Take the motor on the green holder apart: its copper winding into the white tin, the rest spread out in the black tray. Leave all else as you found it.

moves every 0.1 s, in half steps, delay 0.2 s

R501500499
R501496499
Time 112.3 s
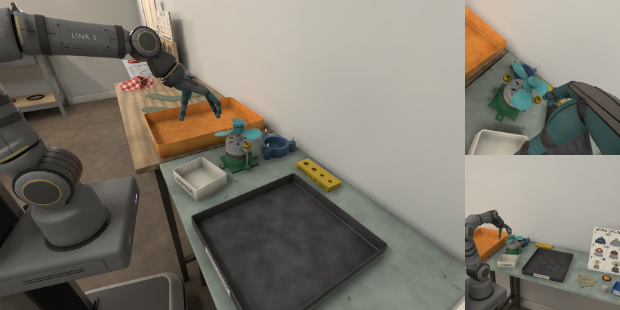C533 R474563401500600500597500523080t513490603i518589604m503590605e384510348

R501486499e500486500
R501470499e500470500
R503454500e500454500
R503444500e500448500
R501436499e500448500
R501438499e500448500
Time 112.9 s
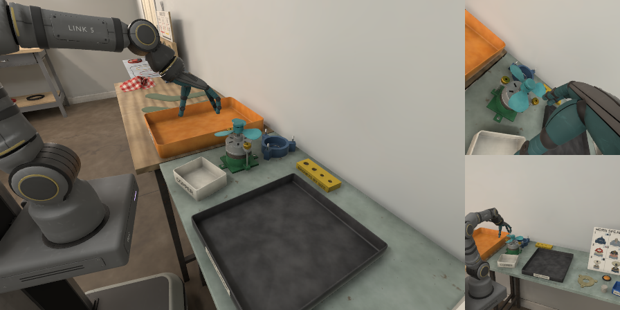C533 R474559401500600500597500523080t513490603i518589604m503590605e384506348

R501444499e500448500
R501450499e500448500
R501450499e500448500
R501450499e500448500
R501448499e500448500
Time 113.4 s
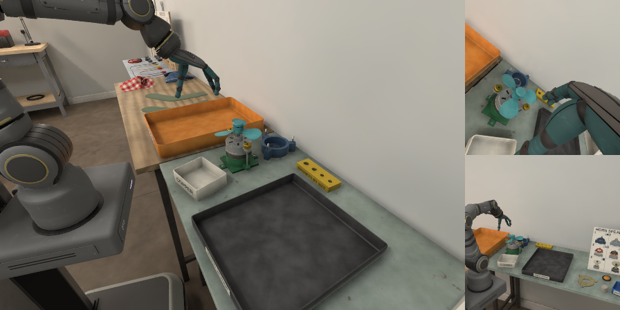C533 R474547401500600500597500523080t513490603i518589604m503590605e384495348

R501450499e500448500
R501450499e500448500
R501450499e500448500
R501454499e500448500
R503464500e501452501
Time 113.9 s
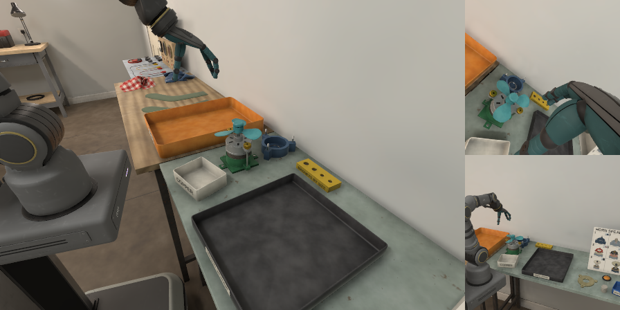C533 R474535401500600500597500523080t513490603i518589604m503590605e384483348

hold
hold
R501498499
hold
hold
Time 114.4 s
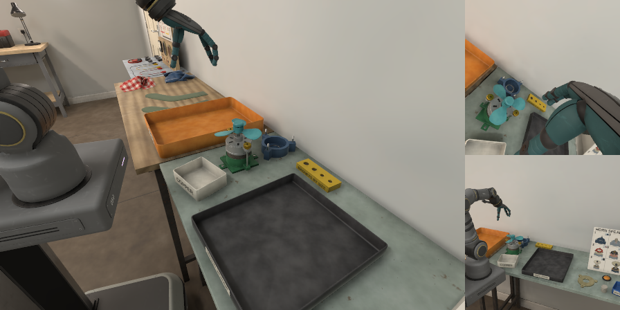C533 R474528401500600500597500523080t513490603i518589604m503590605e384475348

hold
R514522509500504500500t500502501i500498501m500498500
R529548519500508500500t500507501i500493501m500492500
R545578529500512500500t500511501i500489501m500488500
R552590534500514500500t500512500i500488500m500488500
R553594535501514501500t500512500i500489500m500488500
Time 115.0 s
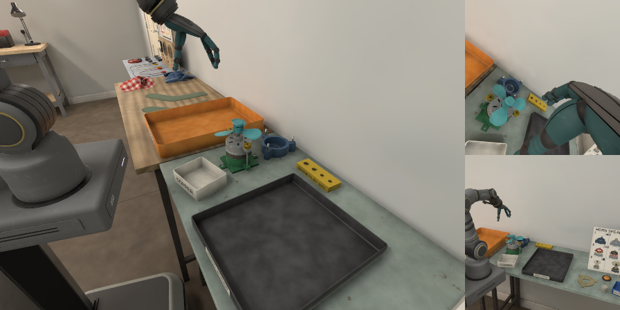C533 R476531402500600500598500521080t513492604i518586605m503587605e387474350

R550592535501514501500t500507500i500496500m500497500
R546582534501512499500t501527497i500483499m500490499
R540572528501510499500t500502500i500498500m500497500
R533558523501508499500t501518497i500488499m500492499
R527548516501506499500t500490500i500506500m500501500
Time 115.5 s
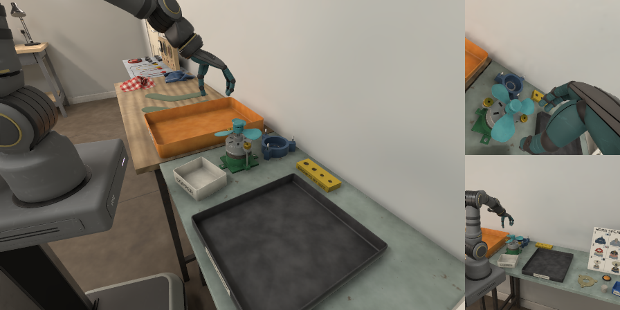C533 R486551410499600499599501511050t513510605i518571606m503573605e407474356

R518530510t500492500
R507514504500502500500
R503502500
hold
hold
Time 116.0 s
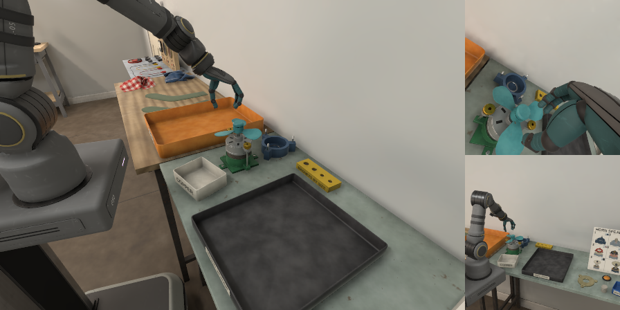C533 R492561414500600500600500507047t513510604i518570605m503570605e418477359

hold
hold
R501498499
R503498497
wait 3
R523514503
R542532507
R552552511
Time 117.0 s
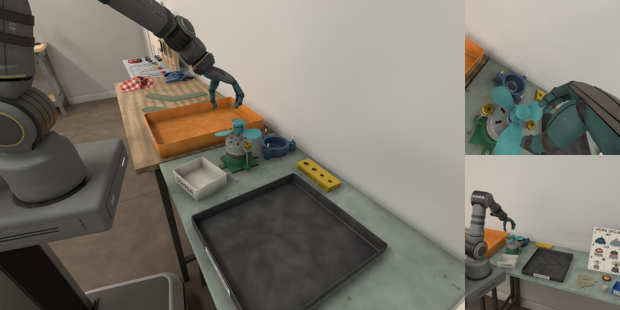C533 R492560414500600500600500506049t513508604i518571605m503570605e418477359

R546560508
R530558505
R516552502
R506542500
R500534500
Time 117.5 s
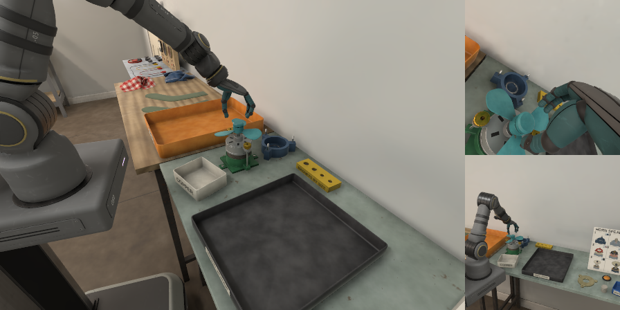C533 R501570415499600500600501506049t513508604i518571605m503570605e428483363

R499520499
hold
hold
hold
Rt500504500i500497500m500498500
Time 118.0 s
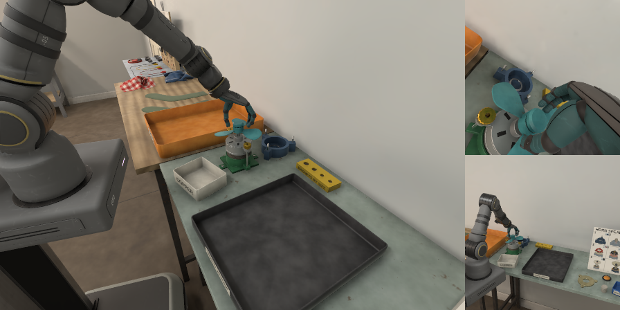C533 R501577416499600500600501506049t513508604i518571605m503570605e431485365

Rt500506500i500495500m500495500
Ri500495500
Rt500505500i500495500m500495500
Rt500504500i500495500m500496500
Rt500504500i500495500m500496500
Ri500495500m500496500
Rt500503500i500495500m500496500
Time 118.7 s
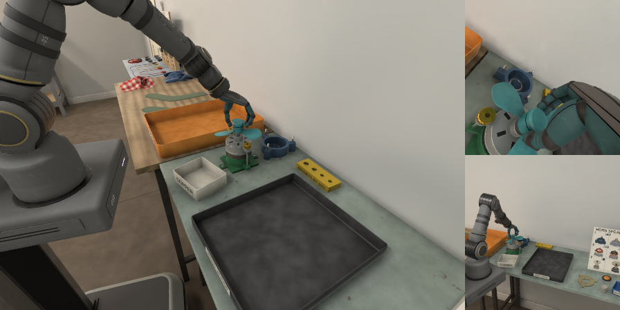C533 R501577416500600500600500506037t513515604i518564605m503564605e431485365

Rt500503500i500495500m500496500
Rt500499500i500501500m500496500
Ri500501500m500496500
Rt499500500i500498500m500501500
Rt501518496i499487497m500496499
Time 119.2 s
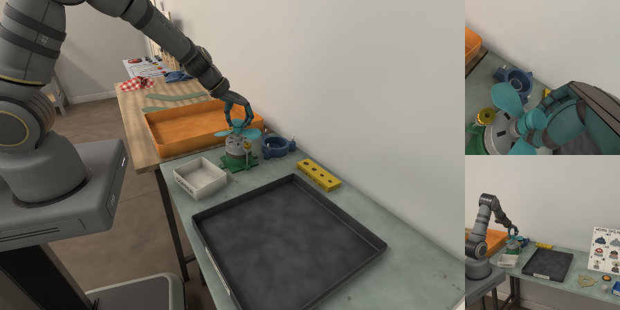C533 R501577416500600500600500506031t513516604i518560606m504559605e431485365

Rt503531490i499478493m500491497
R501498499t503529491i499481494
R501486499t503531489i499478492m500490496
R501472499t503531488i499477491
R501452499t504535485i500474490m501488495
R500438497t505539482i501471488m501486495
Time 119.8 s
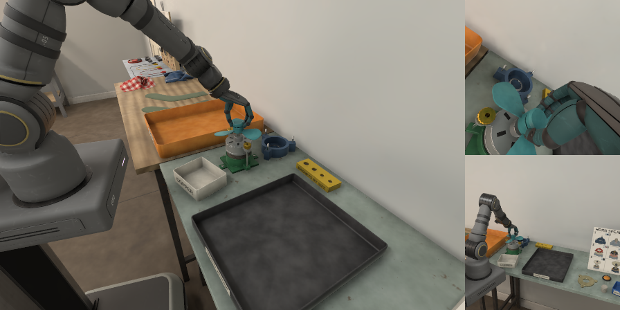C533 R501577416499600500600501506026t513519604i517559605m503557605e431485365

R500426497500502500500t505542479i500469486m501485494
R500424500t506542478
R500450500
R500476500i499469485
hold
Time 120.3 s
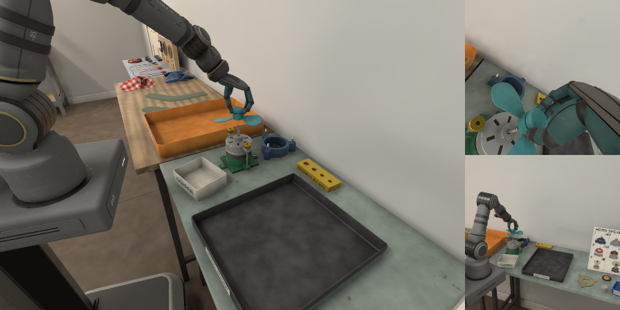C533 R501566415500600500600500506025t512519604i517558605m502556604e426481361

hold
hold
R507480487t506537483i498473489m502489496
R516466473t505531488i498477492m502491497
R532482447500498500500t504527490i499480493m502492497
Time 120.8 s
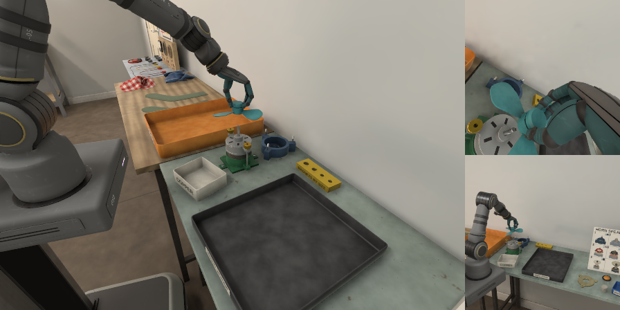C533 R501561416500600500600500505024t512520604i519558605m502556604e425481361

R547518422t502524492i501481494m501493498
R560548404500496500500t501522493i498483495m501494498
R566560395t501520494i498484495
R565566394t501519494m501495498
R563568393500498500500t501519495i499485496
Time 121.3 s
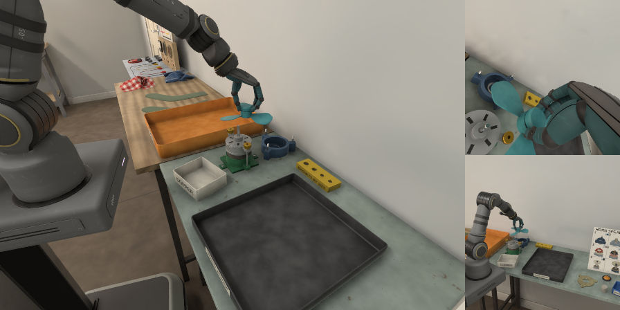C533 R508561404500600500600500507026t513519604i519559606m503556605e426480357

R563572395500496500500t501518495
R563574398
R562578400m500496499e560546456
R557578404501498499500t501518496i499486496
R553578411501498499500
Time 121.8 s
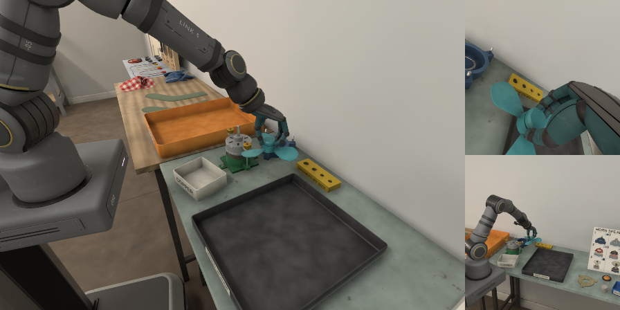C533 R523577381499600500600501509026t513518604i519558606m504556605e437486351

R549574418t501517496
R541570433499498499500i498486496
R531566448
R518560469
R507552485
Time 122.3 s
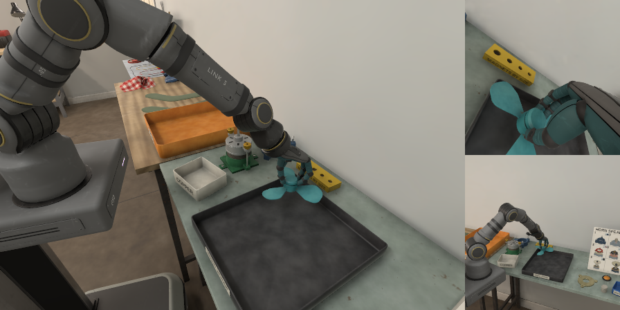C533 R534594362500600500599500510026t513518604i519558606m503556605e449499341

R503542494
R501530499
R500516500
hold
R500500500
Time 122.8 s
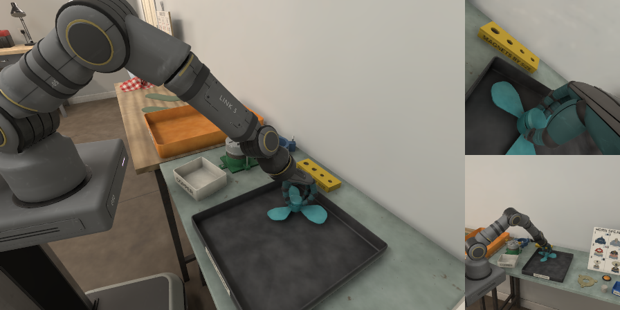C533 R536605358500600500599500511026t513518604i518559606m503556605e454505342

hold
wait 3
R499500501
hold
hold
hold
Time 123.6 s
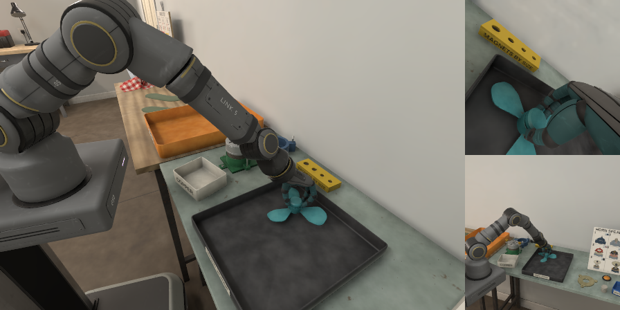C533 R536606358500600500599500511026t513518604i518559606m503556605e454506343

hold
R500502500t500509498i500493498m500498499
Rt499500500i500499500m500499500
Rt500499500i500501500m500501500
R500494500t500499500i500502500m500502500
R499468501t500498500i500502500m500503500
R496436507500504500500t500498500i500503500m500503500
R480416531500518500500t500496500i500505500m500506500
R459414561501536501500t500498500i500504500e447428581
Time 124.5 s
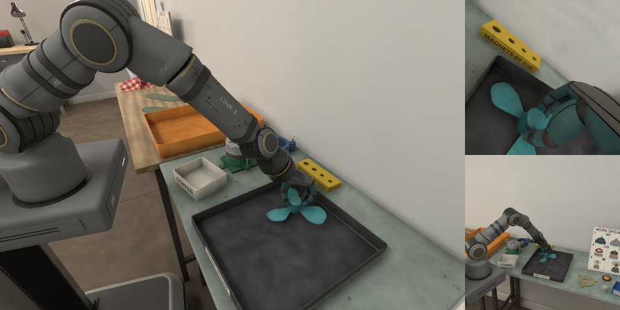C533 R536605359500600500599500511031t513516605i518561606m503558605e453505343

R441426589501550501500i500502500m501504500e439434616
R435438600500560500500e435450615
R431448605499564499500e441466601
R431454607499566499500t500501500
R430458606500564500500
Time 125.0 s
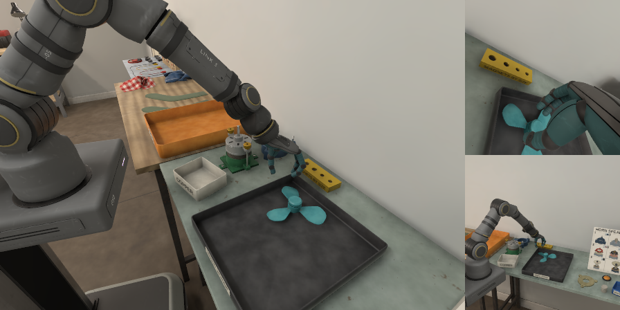C533 R527588372499600501599501485039t512513605i518565606m503564605e442492358

R431464605500562500500
R436478598499558501500
R443498585499550501500
R462524559499534501500
R480544531500518500500
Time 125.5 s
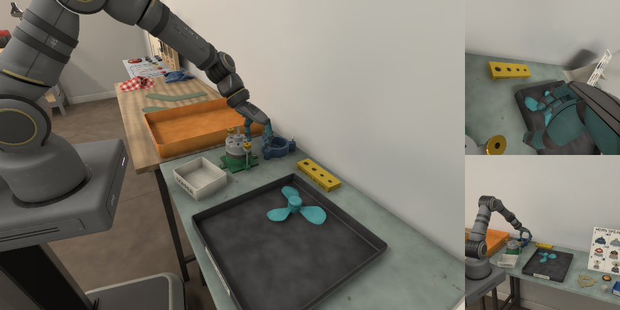C533 R513580395500600501581500441038t512514605i518565606m504565605e434490373

R493548510500508500500
R499538501
R500522500
hold
hold
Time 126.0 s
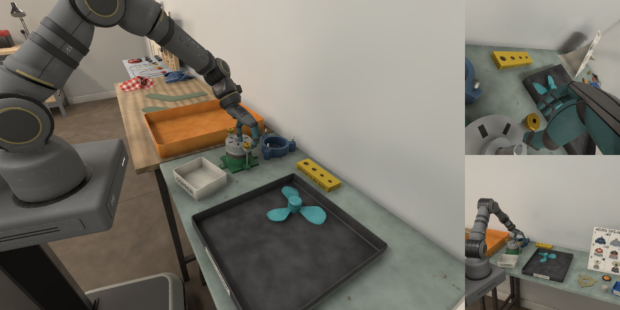C533 R507587403500600500570500428038t512514605i518565606m504565605e435495380

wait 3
R502500496
hold
hold
R501498499
hold
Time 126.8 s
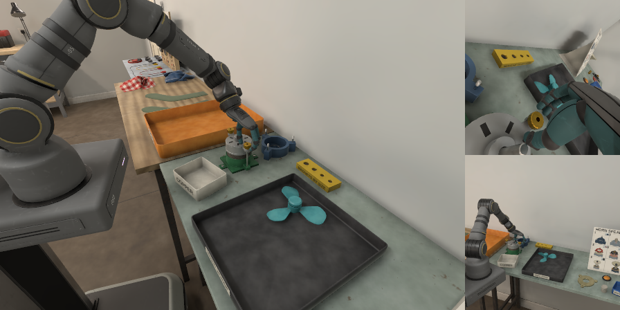C533 R507588403500600500570500429038t512514605i518565606m504565605e436496381

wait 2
Rt500505500i500493499m500495500
hold
Rt500505500m500495500
Rt500505500i500495500m500495500
Rt500504500m500495500
Rt500504500i500496500m500495500
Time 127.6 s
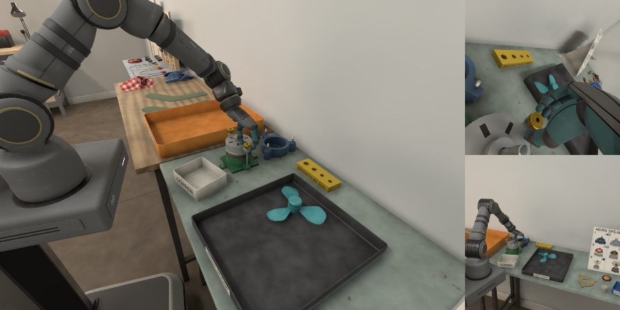C533 R507588403500600500570500429028t513518605i518559605m504560605e436496381

Rt500505500i500496500m500495500
Rt500505500i500498500m500495500
Rt500500499i500501500m500495500
Rt500507498i499496499m500498499
Rt502519493i499487496m500495497
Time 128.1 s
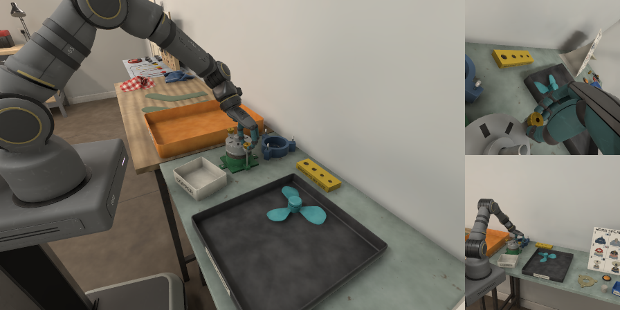C533 R507588403500600500570500429019t513523605i518555606m504553606e436496381

Rt503526491i499483494m500493496
R501500499500474500500i499485495
R503500497500430500500t502524491
R503498497500390500500i499485494
R503498497501370501500t503527488i499483493m501492496
R500500497501374501500t503531486i499481492m501491496
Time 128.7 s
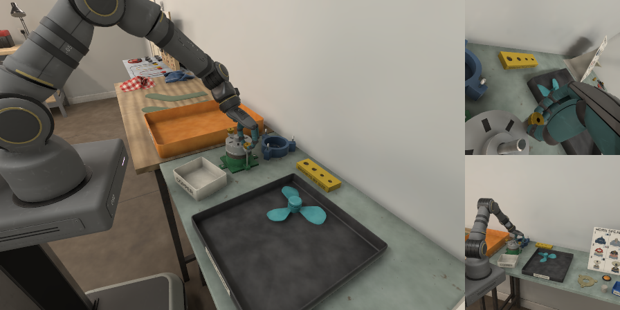C533 R507588403500600500580500440016t513525604i517553605m503552605e435494379

R500500497500390500500t503532485i499480492
R500500497500406500500
R500500497500420500500i502479491
R503498497500448500500i503478491
hold
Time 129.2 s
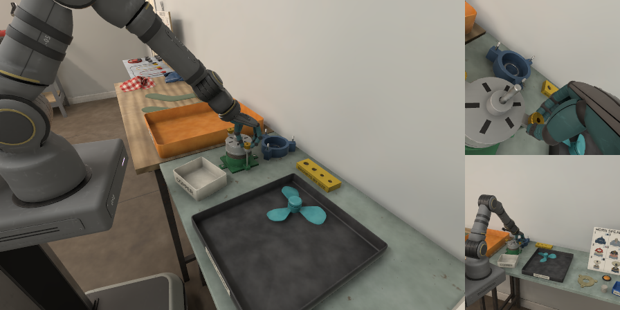C533 R507588403500600500597500523015t515525604i514554605m503552604e433487368

hold
Rt501531486i496481492m500490496
hold
R500500497503500500500t502523491i496487495m500493497
R487500490t502507498i498496499m500498499
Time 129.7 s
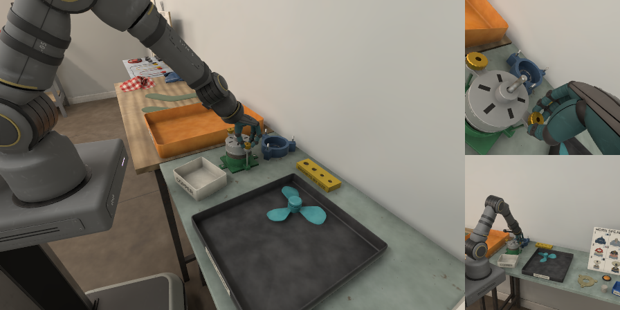C533 R507588403500600499590500544014t512525604i521552605m504552605e437487358

R475500488t502499500i500501500m501500500
R462500506t502498500i501500499m501500499
R461500529499500501500t501495501i500498499m501498499
R489502544t500495501i500497499m500494498
R528502532t500492500i500504500m500493497
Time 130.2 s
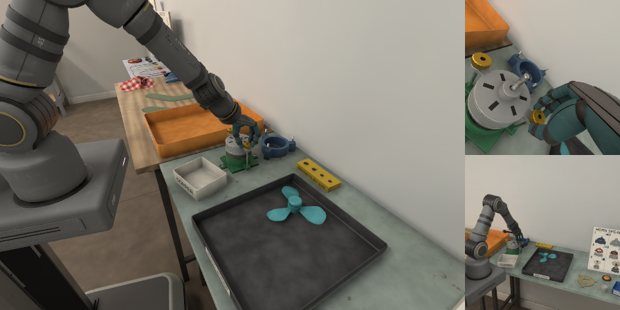C533 R505588402501600501589499545022t513526604i522559606m504562607e434486361

R563500482t500494500i498505500
R562498438t500496500i497504500m500502500
R516496424i497502500
R467498446m500501501
R438500510t498503500
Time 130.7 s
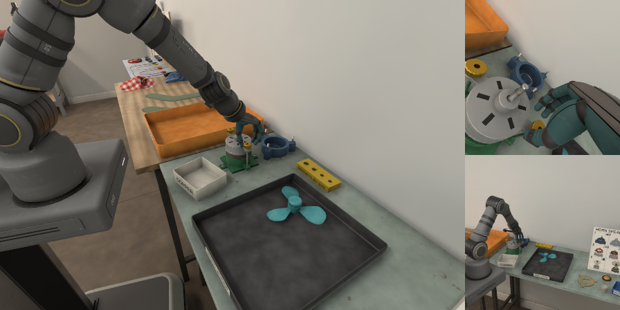C533 R509589406500600500589501545029t514517604i521559605m504559605e439489357

R445498564t499501500
R490500585t500501500i500496500
R531500562i501489499
R561500491i500496500m501494498
R557498435i500499500m500499499
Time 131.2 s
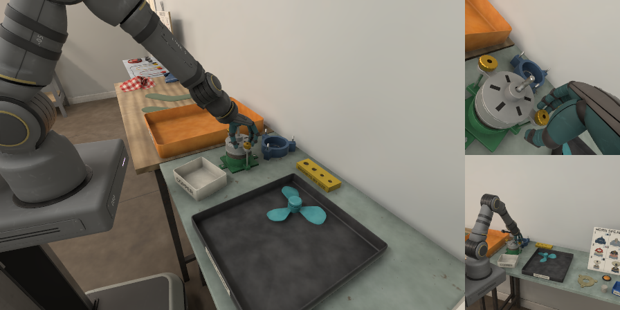C533 R503588405500600500589500545034t512518604i518563606m503566607e433486364

R507498421i500501500
R465498440t493504499
R436500508t496504499
R443498562t499501500
R490500582
